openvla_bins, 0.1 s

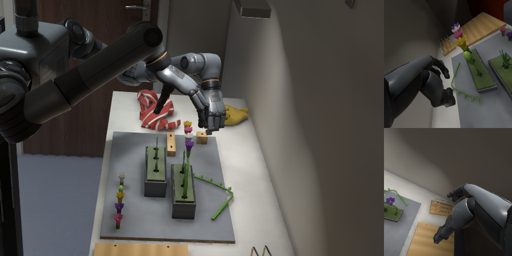R -30 -36 1417, -10 87 48, 98 17 -11, 96, tips 17 -13 122, 29 106 123, 6 107 125, -18 107 121. L 53 11 1838, -9 89 45, -33 -45 83, 14, tips 17 -23 108, 26 -64 109, 6 -44 74, -13 -40 67. Base. Camera 1092, 9 -87 -48

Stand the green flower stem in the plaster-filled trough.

128 128 128 128 128 128 255 128 128 128 128 128 128 128 128 128 128 128 128 129 142 135 126 148 139 25 128 126 128 128 128 128 128 128 128 128 128 128 128 128 128
